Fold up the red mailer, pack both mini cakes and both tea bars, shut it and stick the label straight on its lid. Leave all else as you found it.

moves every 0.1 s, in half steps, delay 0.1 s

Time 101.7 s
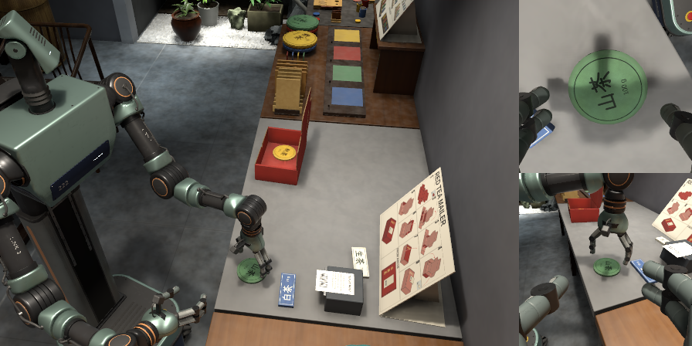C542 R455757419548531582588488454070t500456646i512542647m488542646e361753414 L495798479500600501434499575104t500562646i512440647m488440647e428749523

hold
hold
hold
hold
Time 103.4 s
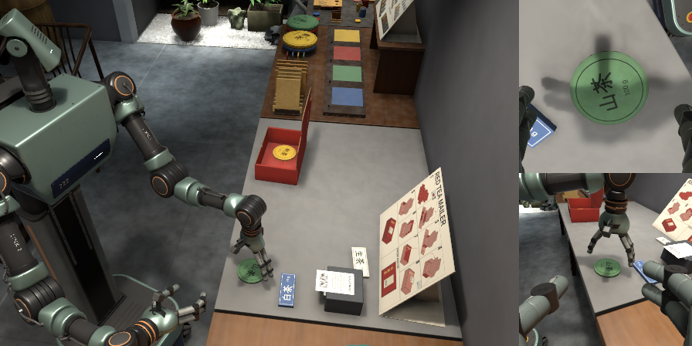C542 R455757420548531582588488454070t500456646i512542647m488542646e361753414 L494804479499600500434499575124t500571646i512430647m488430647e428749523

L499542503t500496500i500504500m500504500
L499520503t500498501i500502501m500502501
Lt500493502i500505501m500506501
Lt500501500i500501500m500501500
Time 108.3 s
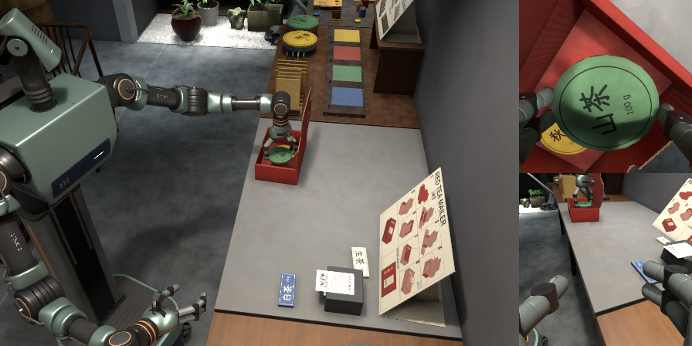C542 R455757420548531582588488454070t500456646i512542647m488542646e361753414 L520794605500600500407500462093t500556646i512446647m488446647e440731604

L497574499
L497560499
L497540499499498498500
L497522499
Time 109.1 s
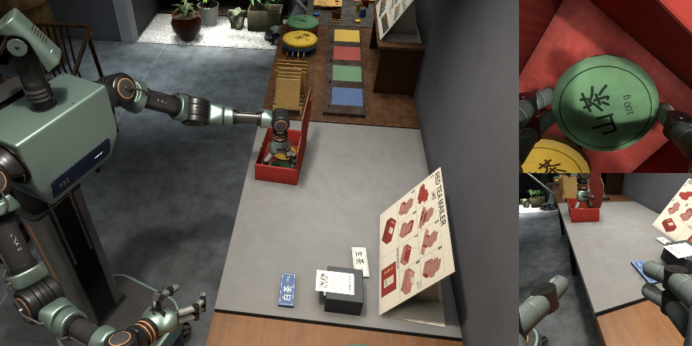C542 R455757420548531582588488454070t500456646i512542647m488542646e361753414 L520809605500600500408500462093t500556646i512446647m488446647e442735598

R497498499 Lt500487500i500509500m500509500
Lt500496500i500503500m500503500
Lt500501500i500499500m500499500
Lt500502500i500498500m500498500
Lt500503500i500497500m500497500
Lt500503500i500496500m500496500
Lt500503500
Li500497500m500496500
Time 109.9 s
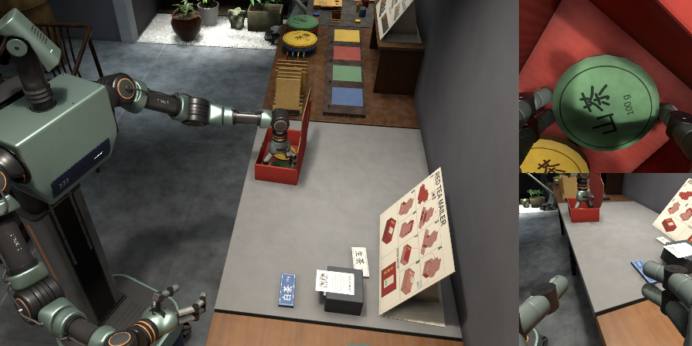C542 R455757420548531582588488454070t500456646i512542647m488542646e361753414 L520809605501600500408500462102t500561646i512441647m488443647e442735598

Li500499500
Lm500496500
Li500501500
hold
L497496499
L497484499
L498466501m500501500
L498436501i500499500
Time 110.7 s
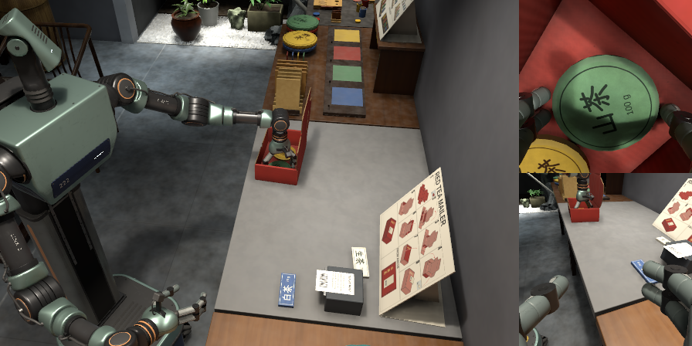C542 R455757420548531582588488454070t500456646i512542647m488542646e361753414 L520807605500600500408500462104t500562646i512441647m488439647e441735599

L498412501
L497394499
L491398491499502503500
L474432450501512513500
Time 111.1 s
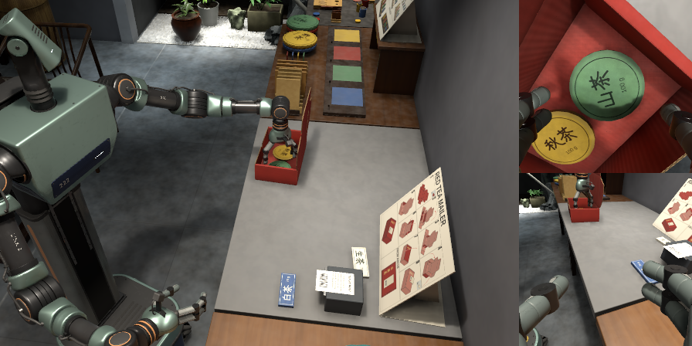C542 R455757420548531582588488454070t500456646i512542647m488542646e361753414 L520790605501600500408500462104t500562646i512440647m488440647e440729607

L456468406503524523500
L452490377502528525500
L458488372503528521500
L480490371500526509500
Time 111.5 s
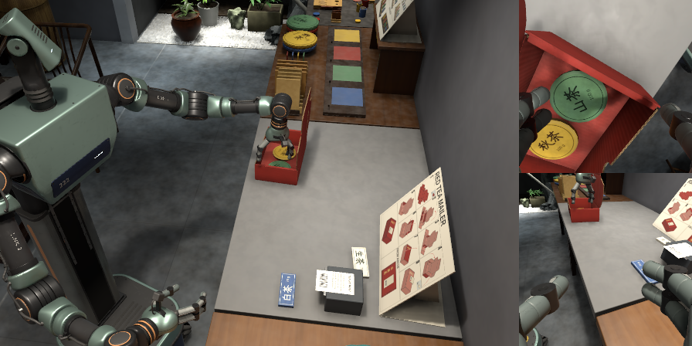C542 R455757420548531582588488454070t500456646i512542647m488542646e361753414 L512783586487599503404488477104t500562646i512440647m488440647e443736596

L500494368495522498500
L512504370491518495500
L516512368490516493500
L531524374488512488500
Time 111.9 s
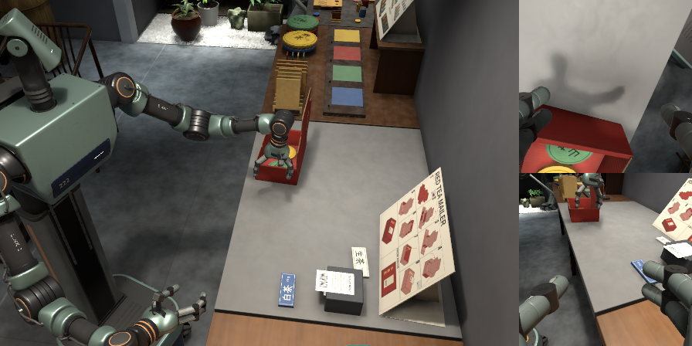C542 R455757420548531582588488454070t500456646i512542647m488542646e361753414 L513783559487599501401487492104t500562646i512440647m488440647e446742577

L546532383486508482500
L554540390486504478500
L553546393487502475500
L542550387489500476500
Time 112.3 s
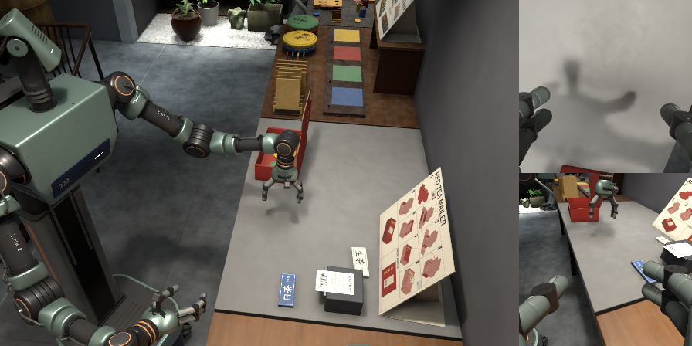C542 R455757420548531582588488454070t500456646i512542647m488542646e361753414 L524791535499600493400499498104t500562646i512440647m488440647e448743560

L526548386494500481500
L497540381500500489500
L466524384506500499500
L432502397513498510500
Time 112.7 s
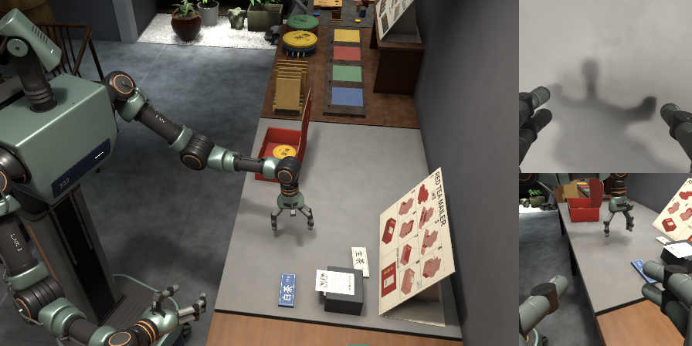C542 R455757420548531582588488454070t500456646i512542647m488542646e361753414 L528800511509599490400509498104t500562646i512440647m488440647e447742543

L415484413518496516500
L440482454515496513500
L473490484
L495498504501500502500
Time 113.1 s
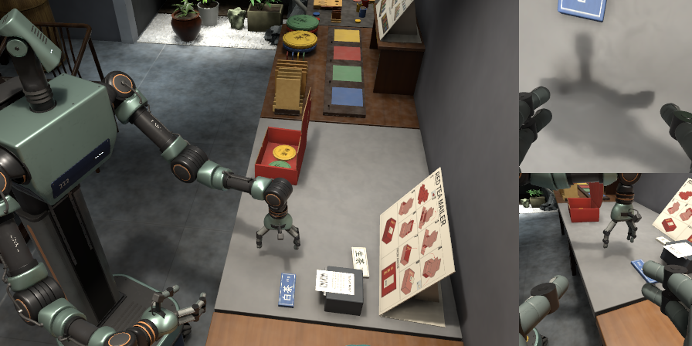C542 R455757419548531582588488454070t500456646i512542647m488542646e361753414 L515798496500600500400500497104t500562646i512440647m488440647e443741532

hold
hold
hold
hold
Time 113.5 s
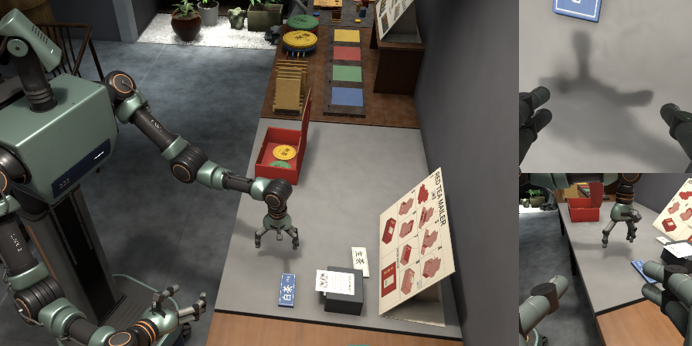C542 R455757420548531582588488454070t500456646i512542647m488542646e361753414 L515798496500600500400500497104t500562646i512440647m488440647e443741532

R499498503 L498498505
hold
hold
hold
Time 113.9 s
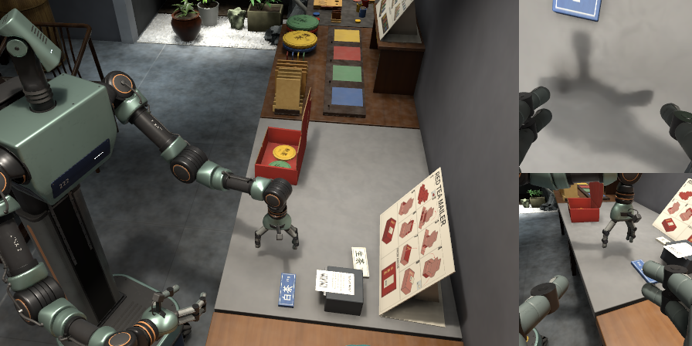C542 R455757420548531582588488454070t500456646i512542647m488542646e361753414 L515798496500600500400500497104t500562646i512440647m488440647e443741533

L498498501
B502502500
L498498501 B509506498
R499498503 B519513496
B529520494
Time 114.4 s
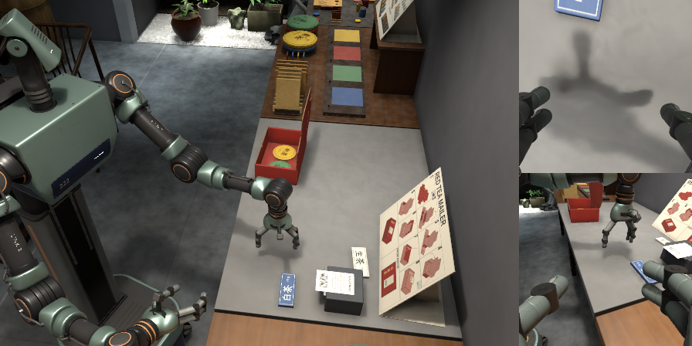C542 R456756420548531582588488453070t500456646i512542647m488542646e365753415 L516797496500600500400500498104t500562646i512440647m488440647e448741532

B538527493
B546532491
B551535490
B554537489
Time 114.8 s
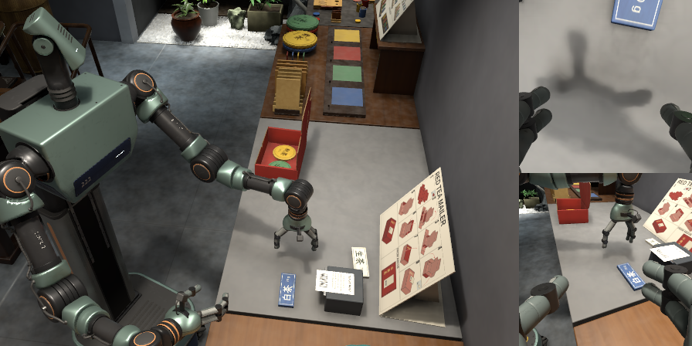C542 R478757420550531581586488451070t500456646i512542647m488542646e384753417 L540798494500600500400500500104t500562646i512440647m488440647e470741532

B557539489
R499498503 B555538489
B554537489
B548534490
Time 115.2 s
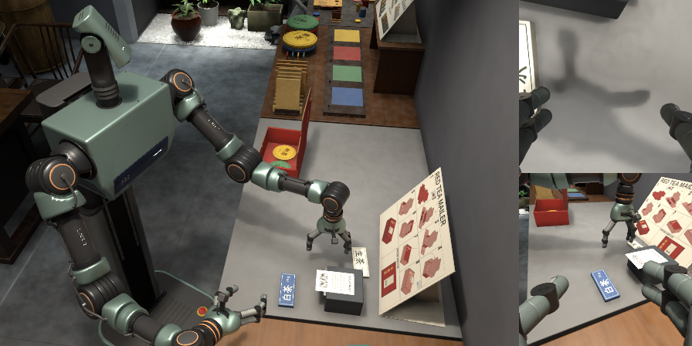C542 R503757419553531579585488448070t500456646i512542647m488542646e408753419 L567798491500600500400500503104t500562646i512440647m488440647e498741532

B542529492
B534524493
B525517495
B515510497
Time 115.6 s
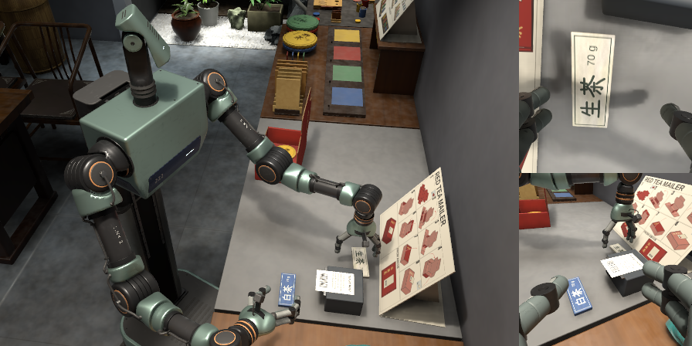C542 R518757418554531578584488447070t500456646i512542647m488542646e424753420 L583798489500600500400500505104t500562646i512440647m488440647e516742531

hold
hold
hold
hold
